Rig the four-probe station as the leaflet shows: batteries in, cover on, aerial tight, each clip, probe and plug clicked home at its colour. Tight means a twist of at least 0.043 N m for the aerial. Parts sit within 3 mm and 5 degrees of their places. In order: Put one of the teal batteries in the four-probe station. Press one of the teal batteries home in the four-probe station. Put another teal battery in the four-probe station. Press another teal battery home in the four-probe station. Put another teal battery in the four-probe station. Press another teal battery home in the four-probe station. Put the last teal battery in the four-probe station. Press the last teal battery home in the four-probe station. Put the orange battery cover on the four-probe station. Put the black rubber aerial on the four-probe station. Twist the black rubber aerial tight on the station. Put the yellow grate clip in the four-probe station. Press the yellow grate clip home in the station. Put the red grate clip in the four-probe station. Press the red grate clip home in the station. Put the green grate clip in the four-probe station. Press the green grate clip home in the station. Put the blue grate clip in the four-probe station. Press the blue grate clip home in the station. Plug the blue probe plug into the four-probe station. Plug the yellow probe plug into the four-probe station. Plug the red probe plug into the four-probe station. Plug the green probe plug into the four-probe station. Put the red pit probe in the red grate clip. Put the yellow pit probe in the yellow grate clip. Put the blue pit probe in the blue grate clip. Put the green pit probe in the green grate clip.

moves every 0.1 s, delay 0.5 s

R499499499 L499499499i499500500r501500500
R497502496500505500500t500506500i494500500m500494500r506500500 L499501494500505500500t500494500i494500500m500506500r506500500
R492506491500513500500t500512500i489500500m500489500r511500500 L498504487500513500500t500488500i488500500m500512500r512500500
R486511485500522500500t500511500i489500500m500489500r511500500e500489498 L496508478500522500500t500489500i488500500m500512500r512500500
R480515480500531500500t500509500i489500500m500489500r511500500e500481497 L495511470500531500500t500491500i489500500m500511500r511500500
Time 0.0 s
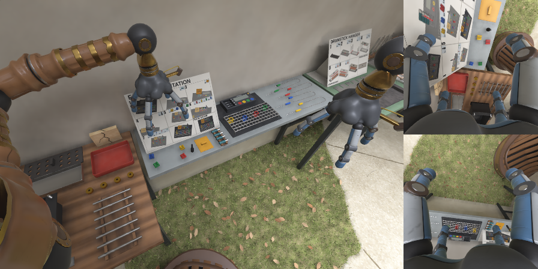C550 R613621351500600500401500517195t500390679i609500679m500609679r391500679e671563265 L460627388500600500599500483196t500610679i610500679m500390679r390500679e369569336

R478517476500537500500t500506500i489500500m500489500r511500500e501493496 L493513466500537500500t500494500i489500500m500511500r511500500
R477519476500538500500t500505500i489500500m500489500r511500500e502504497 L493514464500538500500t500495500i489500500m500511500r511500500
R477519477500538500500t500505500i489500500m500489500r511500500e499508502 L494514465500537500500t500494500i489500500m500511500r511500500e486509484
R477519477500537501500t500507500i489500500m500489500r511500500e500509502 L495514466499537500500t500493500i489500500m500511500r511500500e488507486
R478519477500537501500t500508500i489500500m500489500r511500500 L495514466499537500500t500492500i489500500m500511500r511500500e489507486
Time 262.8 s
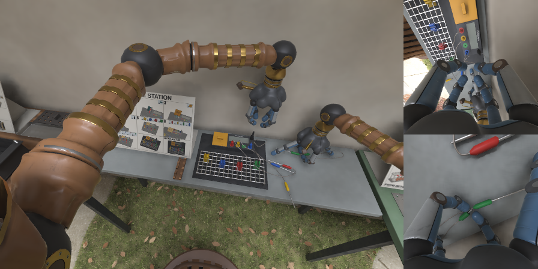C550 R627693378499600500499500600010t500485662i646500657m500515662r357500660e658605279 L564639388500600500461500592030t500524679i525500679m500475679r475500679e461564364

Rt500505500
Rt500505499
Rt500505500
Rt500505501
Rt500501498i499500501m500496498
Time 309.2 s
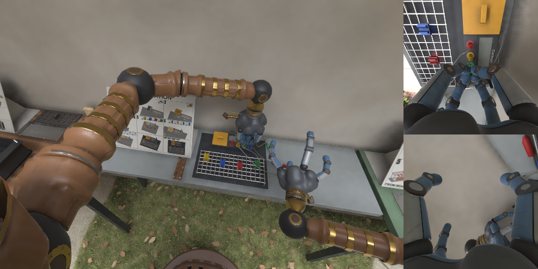C550 R597648353537500593407501537169t500406679i594500679m500595679r405500679e662617249 L554671385501600501443499582007t500513678i513500678m500487679r487500678e453581364

Rt500508500i488500500m500489500r511500500
Rt500508500i488500500m500489500r511500500
Rt500509500i488500500m500488500r512500500
Rt500509500i488500500m500488500r512500500
Rt500509500i488500500m500488500r512500500 L499502500
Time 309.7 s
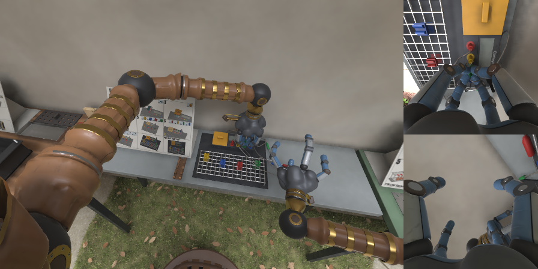C550 R597648353537500593407501537143t500415679i578500679m500578679r422500679e662617250 L555674385501600502443499582007t500513678i513500678m500487679r487500678e453583364

Rt500511500i488500500m500488500r512500500 L499504500
Rt500512500i488500500m500487500r513500500 L499506499
Rt500512500i487500500m500487500r513500500 L499507499
Rt500513500i487500500m500487500r513500500 L498508499e503503499
Rt500513500i487500500m500487500r513500500 L498510499e504503499
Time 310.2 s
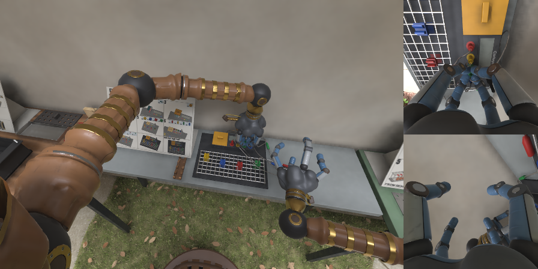C550 R597648353537500593407501537112t500429679i560500679m500561679r439500679e662617250 L555674386501600502443499582007t500513678i513500678m500487679r487500678e453583364

Rt500513500i487500500m500487500r513500500 L499510500
Rt500513499i487500499m500486499r513500499
Rt500513499i494500499m500493499r507500499
Rt500513500i494500500m500494500r506500500 L498506499
Rt500511500i497500500m500497500r503500500
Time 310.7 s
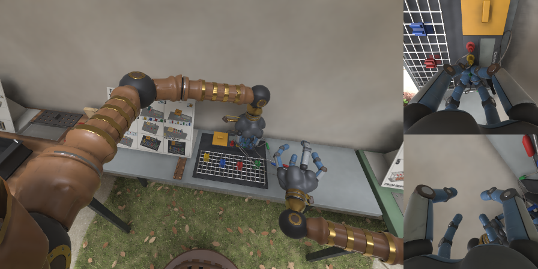C550 R597649353537500593407501537078t500446679i543500679m500544679r456500679e662617250 L555676386501600502443499582006t500513678i513500678m500487679r487500678e453584364

Rt500503498i491500497m500491497r509500497
Rt500502500i499500500m500498500r502500500
R501499500497500501500t500503499i495500498m500495498r505500498 L499504499t500486491i478500485m500523484r522500485
R503498502491500504500t500510497i489500495m500489495r511500495 L499500499t500496496i491500493m500510492r509500493
R505497504485500507500t500501501i502500501m500502501r498500501e509486490 L499499499t500507500i505500499m500495499r494500499
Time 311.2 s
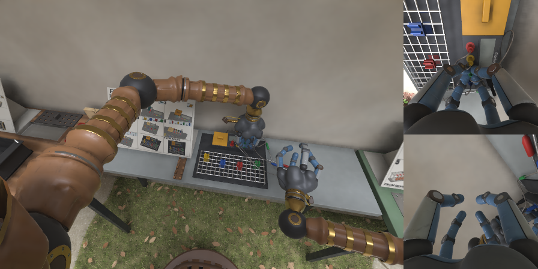C550 R597649354537500593407501537041t500469679i529500679m500529679r471500679e662617250 L555677386501600502443499582006t500513678i513500678m500487679r487500678e454584364

R507497504480500508500e506493478 Lt500511501i511500501m500489501r489500501
R508496504479499509500e502499473 L498497499t500511502i512500502m500488502r488500502
R507496504479499510500e500504478 L498494499
R507497504479500509500e496509488 L499490499t500501501i503500501m500497501r497500501
R507498504479500509500e494512496 L499488499t500499500
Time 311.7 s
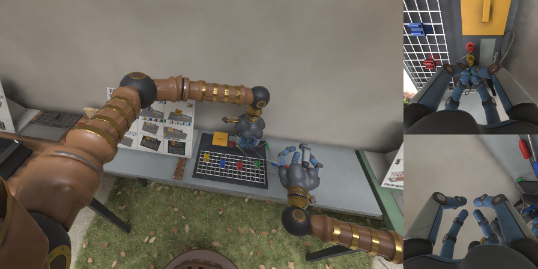C550 R599649354537514592407500537024t500476676i519500675m500520675r481500675e664613247 L555677385501600501443499582009t500515677i515500677m500486677r486500677e454584364

R507499505479500509500e495509507 L499488500i499500500m500501500r501500500
R506500505478500509500e501496521 L499488500
R505500505478500509500 L499486499
R506502506477500509500 L498486498
R506512509474501511500 L498484498
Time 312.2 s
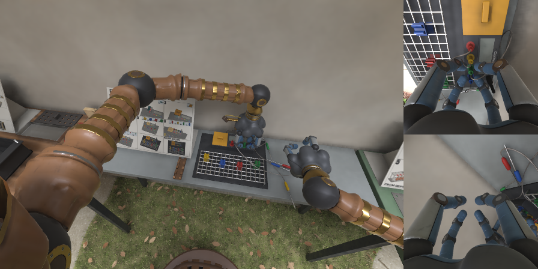C550 R604649357531554578407500537035t500472679i527500679m500527679r473500679e663617238 L554674385501600502443499582030t500524679i525500679m500475679r475500679e453583364

R506522511471502513500 L498481499
R503534509476502510500 L496480498
R500543505486502506500 L491480495e495487502
R499540501494501503500 L480478488
R499528498498500501500 L468475482
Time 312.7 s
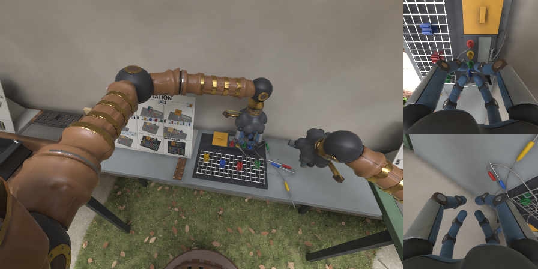C550 R607653360518587546408499538035t500472679i527500679m500527679r473500679e664611252 L554666385501600502443499582029t500524679i525500679m500476679r476500679e452579365

R498514497 L457478479
R497505499 L448483479e453490497
Re499498503 L442491481e448493493
L439497484e446497490
R500499499 L439500485e444498486
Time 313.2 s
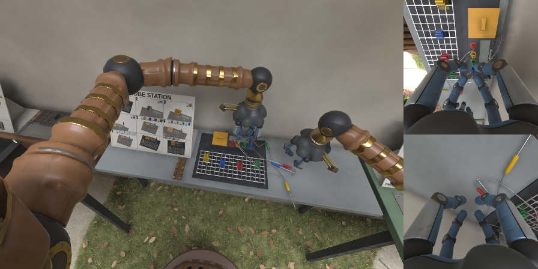C550 R608672362509597522409499540036t500472679i527500679m500527679r473500679e660614260 L546654380501600502443499582029t500524679i525500679m500476679r476500679e441571365

L439500485
L439499485
L438501485e446500475
L438500486e446495471
L439500485e447495467
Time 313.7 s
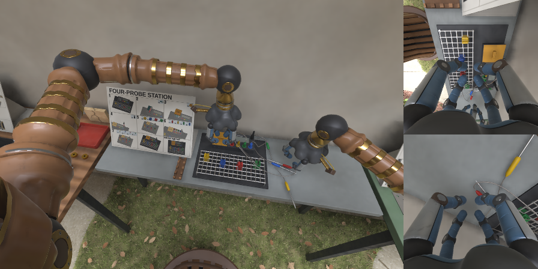C550 R608673362509597523409499540036t500472679i527500679m500527679r473500679e661615260 L516649371502600503443499582029t500524679i525500679m500476679r476500679e411567360

L439500485e448497463
L439500485e451496459
L441500485e455494457
L446499485
L457500487
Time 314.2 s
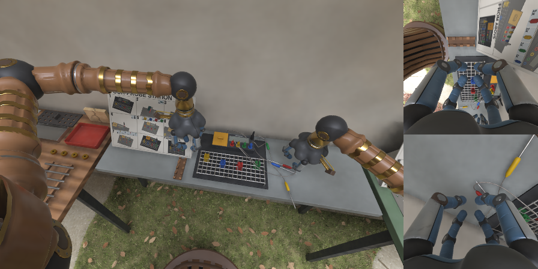C550 R609674362509597523409499540036t500472679i527500679m500527679r473500679e661615260 L483650363502600502443499582029t500524679i525500679m500476679r476500679e380566345

L469500490
L483499495
hold
L500500499
hold
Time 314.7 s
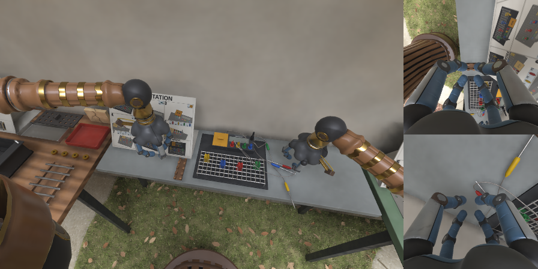C550 R609675362509597523408499540036t500472679i527500679m500527679r473500679e661616260 L454651356502600502443499582029t500524679i525500679m500476679r476500679e355565321

hold
L500499499
hold
R501499499 L501500500
hold
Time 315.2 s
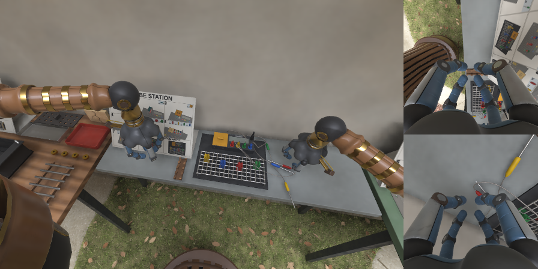C550 R609675362509597523409499540036t500472679i527500679m500527679r473500679e661616260 L449651355501600502443499582029t500524679i525500679m500476679r476500679e352564316

hold
hold
R499508498 L500499498
R499517498499500499500
R500520499
R499518499
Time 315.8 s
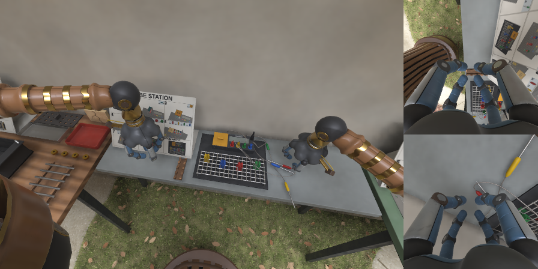C550 R609675362509597523409499540036t500472679i527500679m500527679r473500679e661615260 L450651355501600502443499582029t500524679i525500679m500476679r476500679e352564317

R499513499
R500508499
R500505499
R500504499
R501502501
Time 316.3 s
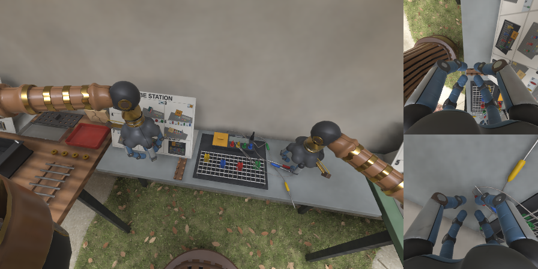C550 R609683362510597522409500540036t500472679i527500679m500527679r473500679e659619259 L450651355501600502443499582029t500524679i525500679m500476679r476500679e352564317

R502501503
R502500503
R502500503
R502500504
R502500505
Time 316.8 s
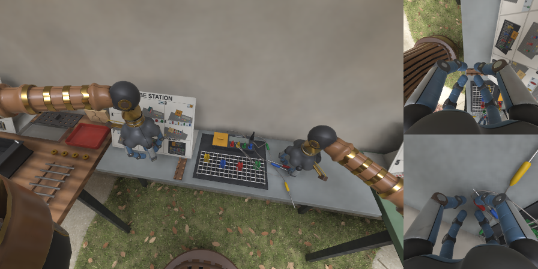C550 R609686362510597522409500540036t500472679i527500679m500527679r473500679e659620259 L450651355501600502443499582029t500524679i525500679m500476679r476500679e353564317

R503500506
R503499507
R503496506
R502493504
R501488501
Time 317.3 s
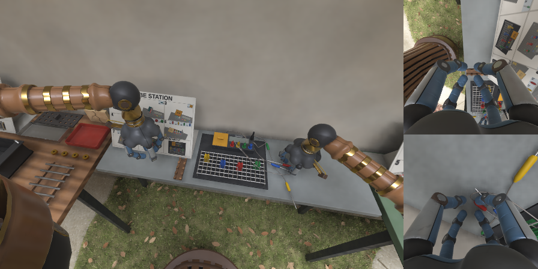C550 R610687365510597522409500540036t500472679i527500679m500527679r473500679e658620261 L450651355501600502443499582029t500524679i525500679m500476679r476500679e353564317

R500484498500501500500
R499481497499506501500
R499481498498513503500
R499487499497525505500
R499494498495536507500e488514516
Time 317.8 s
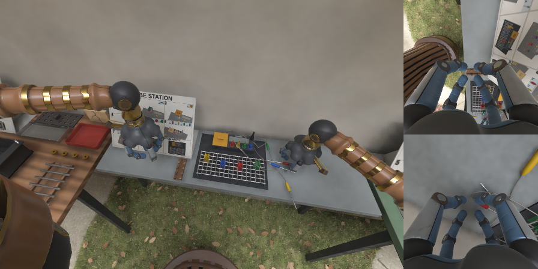C550 R611684368510597522409500540036t500472679i527500679m500527679r473500679e658618263 L450651355501600502443499582029t500524679i525500679m500476679r476500679e352564317

R499498498494541508500e487515517
R499498498494542508500e493503516
R500497498494541508500e502487514 L500499499
R501497497494541507500e501491510
R500498497497542505500
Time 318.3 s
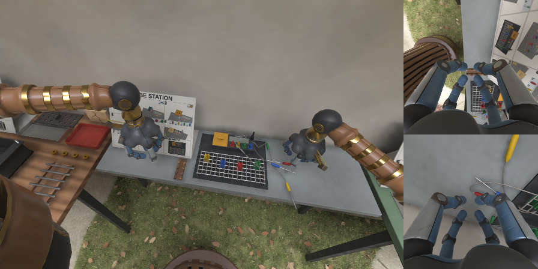C550 R611676367509599513429497571036t500472679i527500679m500527679r473500679e656620267 L450651355501600502443499582029t500524679i525500679m500476679r476500679e353564317

R498500497499542502500e489518499
R499501496500543500500
R499501496500542500500e490515499
R499501497500540500500e503496501
R499500497500537499500e515476503
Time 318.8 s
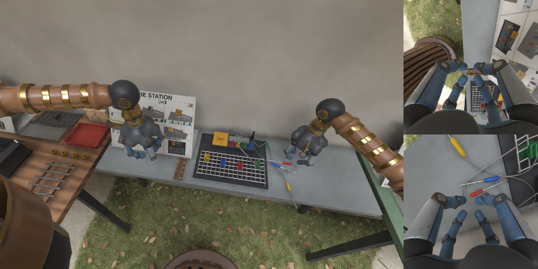C550 R610675365500600500502500600036t500472679i527500679m500527679r473500679e654621272 L450650355501600502443499582029t500524679i525500679m500476679r476500679e352564317

R500499497500529500500e514476503
R500499498500519501500
R500500498500510500500
hold
R500499499
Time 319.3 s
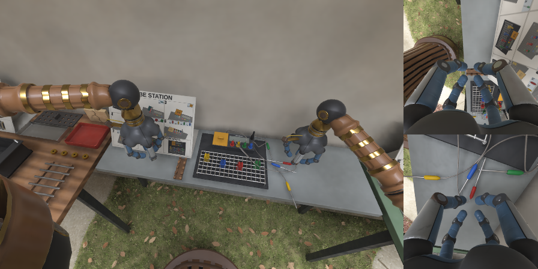C550 R610676364500600500567500574036t500472679i527500679m500527679r473500679e651626270 L450650355501600502443499582029t500524679i525500679m500476679r476500679e353564317

Re501496502
hold
hold
hold
hold
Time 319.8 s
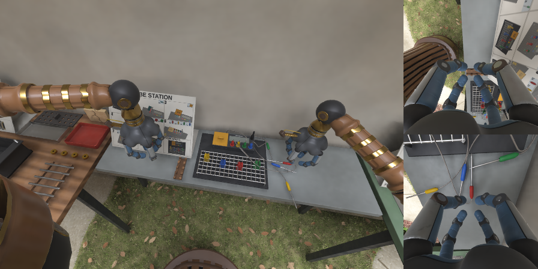C550 R610676364500600500584500555036t500472679i527500679m500527679r473500679e654621271 L450650355501600502443499582029t500524679i525500679m500476679r476500679e352564317

R493509501t500502499i499500499m500498499r502500499
R486518503t500506497i492500496m500492496r508500496
R486522504t500503500i498500500m500498500r502500500
R490521502501499500500t500503499i496500498m500495498r505500498
R495517500t500508496i488500494m500488494r512500494
R499512499t500501500i500500501m500499500r501500500e498503500
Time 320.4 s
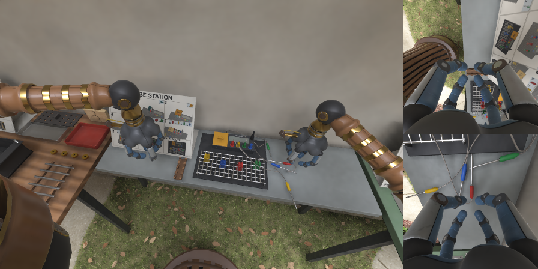C550 R610676364500600500584500555036t500472679i527500679m500527679r473500679e654621271 L450650355501600502443499582029t500524679i525500679m500476679r476500679e352564317

Rt500504499i494500498m500494498r506500498
R500502499t500507496i490500494m499489494r511501494
R500500499t500496502i505500503m500506503r494500503
Ri509500505m499510505r490501505
Rt500491505i511499506m498512506r488502506
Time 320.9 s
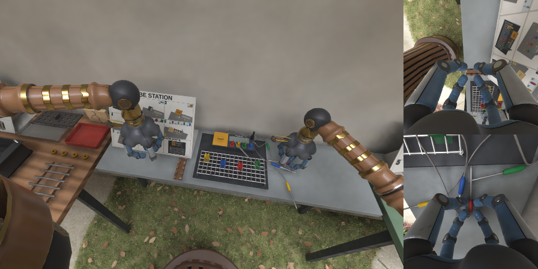C550 R604687366500600500583500556017t500480676i518500674m500517674r483500674e651626272 L450650355501600502443499582029t500524679i525500679m500476679r476500679e353564317

Ri505499503m499506503r494501503
Rt500501501i499499501m500499501r501500501
Rt500505500i495500500m500495500r505500500
Rt500506500i494500500m500494500
Rt500506500i494500500m500494500r506500500
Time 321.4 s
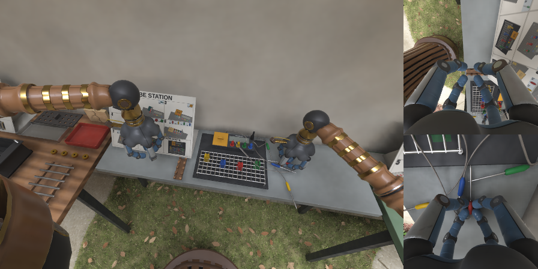C550 R604688366500600501583500556025t500478678i522501678m500522678r478499678e651626272 L450650355501600502443499582029t500524679i525500679m500476679r476500679e353564317

Rt500505500i494500500m500494500r505500500
R500501499t500501499i498500499m500498499r502500499
Rt500504497i493500496m500494496r506500496
Rt500507495i489500493m500490493r510501494
Rt500509495i488499493m500488493r511501493
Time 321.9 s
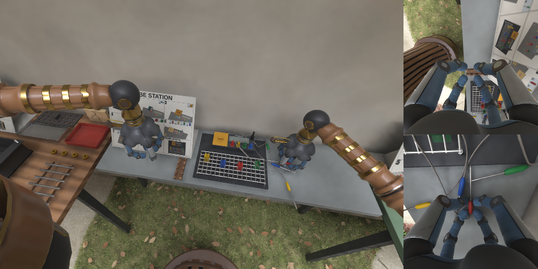C550 R604688366500600501583500556020t500480679i520500679m500520679r480500679e651626272 L450650355501600502443499582029t500524679i525500679m500476679r476500679e353564317

Rm499490495r510502495
Ri492496496m497492497r508502496
Rt500503499i497496499m497498499r501503500
Ri497495499m496498499
hold
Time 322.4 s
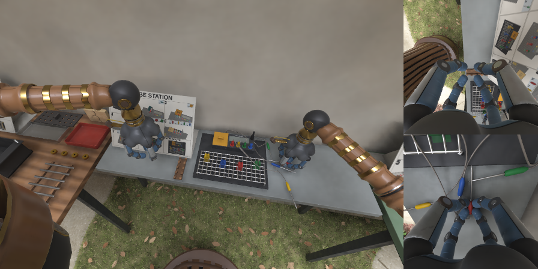C550 R604688366500600501583500556013t500483678i516502678m501516677r484499678e651626272 L450650355501600502443499582029t500524679i525500679m500476679r476500679e353564317

hold
R501491499
R501482499500499500500t500503498i497494499r502504499
R501477501500492500500t500503498i496495498m496496498r504504498
R502474502500484500500t500503498i494500496m499494497r506501497
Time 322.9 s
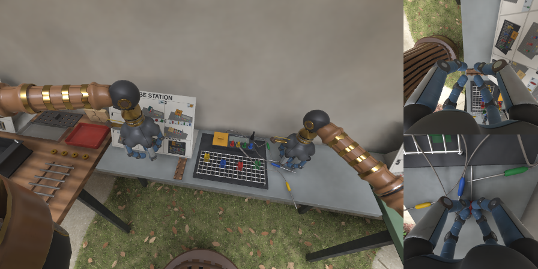C550 R604688366500600501583500556010t500484678i515502677m502514677r486499677e651626272 L450650355501600502443499582029t500524679i525500679m500476679r476500679e353564317

R504469505501472500500t500504498i493500496m499493496r507501496e512471512
R504464507501463500500i492500495m499492495r508501495e514464514
R505461508501459500500t500504498e512462514
R505460508501458499500e510463513
R505460508501458499500e509464512
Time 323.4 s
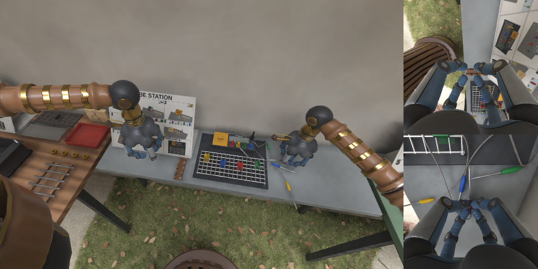C550 R605680366500600501578500563010t500485677i515500678m501515677r485499677e653621274 L450650355501600502443499582029t500524679i525500679m500476679r476500679e352564317

R505461508501458499500e507465512
R506460508501458499500
R503462508501459498500
R492473508501465498500
R478485508500474499500
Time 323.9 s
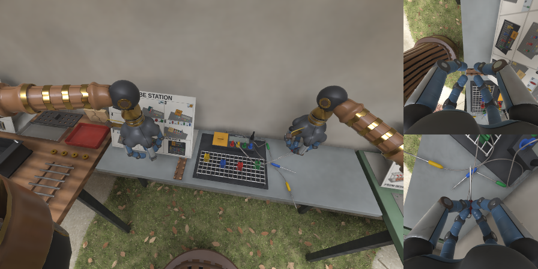C550 R607660371500600503517497599008t500486677i514501677m502514677r486498676e660601279 L450650355501600502443499582029t500524679i525500679m500476679r476500679e352564317

R464501507500486499500e486497526
R455513507e482505528
R451519506e479510529
R450518506e477511529
R451518506e475512529
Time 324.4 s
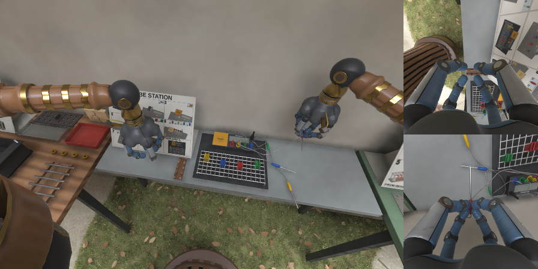C550 R606642376500600505447496585008t500486677i514501677m502514677r486498676e660587286 L450650355501600502443499582029t500524679i525500679m500476679r476500679e352564317

R451518506e473511529
R451519505
R452519501
R458521487
R466521474e489517504
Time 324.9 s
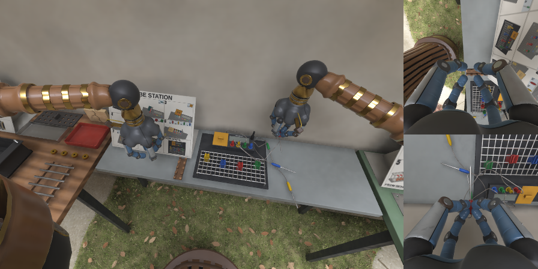C550 R581650380501600504440497580008t500486677i514501677m502514677r486498676e649591301 L450650355501600502443499582029t500524679i525500679m500476679r476500679e353564317

R474521467e495516498
R482519469
R488517478
R494516488
R498516495
